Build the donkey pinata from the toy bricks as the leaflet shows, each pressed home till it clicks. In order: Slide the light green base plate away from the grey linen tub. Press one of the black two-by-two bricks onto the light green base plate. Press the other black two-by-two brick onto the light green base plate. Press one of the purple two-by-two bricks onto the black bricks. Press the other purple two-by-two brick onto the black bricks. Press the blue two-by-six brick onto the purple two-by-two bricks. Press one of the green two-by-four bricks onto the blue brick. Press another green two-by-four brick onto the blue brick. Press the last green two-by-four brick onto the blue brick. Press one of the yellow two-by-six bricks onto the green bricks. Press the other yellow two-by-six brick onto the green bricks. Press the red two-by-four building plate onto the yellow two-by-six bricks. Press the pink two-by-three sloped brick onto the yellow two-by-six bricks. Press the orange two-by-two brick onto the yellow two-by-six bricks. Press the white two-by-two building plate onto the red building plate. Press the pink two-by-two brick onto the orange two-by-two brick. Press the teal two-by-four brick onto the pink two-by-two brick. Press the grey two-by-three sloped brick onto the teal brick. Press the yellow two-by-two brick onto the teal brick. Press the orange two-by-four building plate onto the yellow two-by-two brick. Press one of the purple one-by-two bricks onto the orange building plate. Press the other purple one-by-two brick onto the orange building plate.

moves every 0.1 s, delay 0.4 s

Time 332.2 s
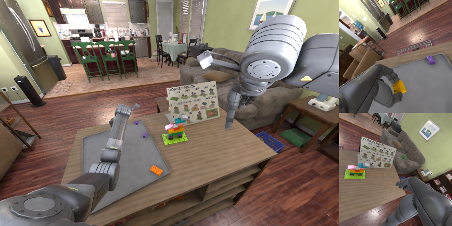C536 R547559330500600500542500591096t515488623i521606624m504606625r487607622l472604602e603524265 L424642403500600501578501437027t515475624i524434626m507433625r490460562l479461556e440617311

L555476500500512499500e520493508
L555475500500512499500r500499498l500499498e522491510
L556475499500512500500
L556476499500513500500
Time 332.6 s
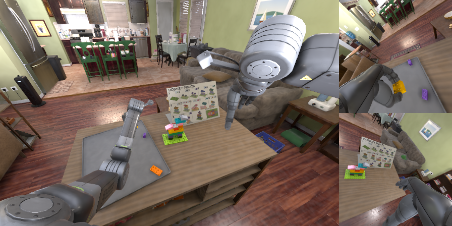C536 R546559330500600500543500591096t515488623i521606624m504606625r487607622l472604602e603524265 L446633403499600501567501425027t515475624i524434626m507433625r490460559l479460554e448616312

L555476499500512500500t503482495r499499499l500499499
L556476499500512499500
L556476499500512500500
L555476499500513500500m499508497r500498499
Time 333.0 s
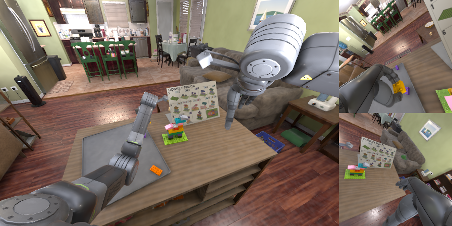C536 R546558330500600500543500591096t515488623i521606624m504606625r487607622l472604602e602523265 L467624404499600500553501415027t515475625i524434626m507433625r490459557l479459552e456613316

L554478500500512500500
L553481500500510499500
L549488499500508499500
L535498499
